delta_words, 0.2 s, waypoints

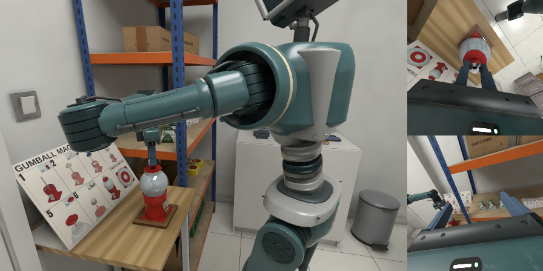R 235 2 1060, -100 7 2, 2 1 100, 110. L -179 301 688, 0 100 0, 36 0 -93, 26. Base. Camera 526, 0 30 96, 100 0 0

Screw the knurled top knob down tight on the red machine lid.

R down 1 L right 0 cw 28 close 26 B499500500
